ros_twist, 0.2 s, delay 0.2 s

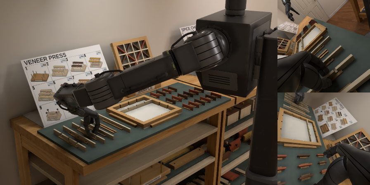R 379 -413 163, 0 0 -100, 87 50 0, 81, tips 13 -11 103, 20 89 104, 5 90 105, -9 33 56, -18 32 50. L 533 149 35, 0 0 -100, 26 97 0, 12, tips 12 -27 105, 20 -52 106, 5 -52 105, -8 -34 56, -18 -33 50. Base. Camera -320 1216 705, 48 -80 -35, -86 -51 0

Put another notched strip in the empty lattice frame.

right_twist: {linear: {x: 0.000, y: 0.000, z: 0.000}, angular: {x: 0.00, y: 0.00, z: 0.00}}
right_gripper: {position: 0.081}
right_thumb: {thumb_x: 0.000, thumb_y: 0.000, thumb_z: 0.000}
right_index: {index_x: 0.000, index_y: 0.000, index_z: 0.000}
right_middle: {middle_x: 0.000, middle_y: 0.000, middle_z: 0.000}
right_ring: {ring_x: 0.000, ring_y: 0.000, ring_z: 0.000}
right_little: {little_x: 0.000, little_y: 0.000, little_z: 0.000}
left_twist: {linear: {x: 0.000, y: 0.000, z: 0.000}, angular: {x: 0.00, y: 0.00, z: 0.00}}
left_gripper: {position: 0.008}
left_thumb: {thumb_x: 0.005, thumb_y: -0.031, thumb_z: -0.005}
left_index: {index_x: -0.005, index_y: 0.010, index_z: 0.000}
left_middle: {middle_x: -0.005, middle_y: 0.010, middle_z: 0.000}
left_ring: {ring_x: 0.000, ring_y: 0.000, ring_z: 0.000}
left_little: {little_x: 0.000, little_y: 0.000, little_z: 0.000}
cmd_vel: {linear: {x: 0.000, y: 0.000}, angular: {z: 0.00}}
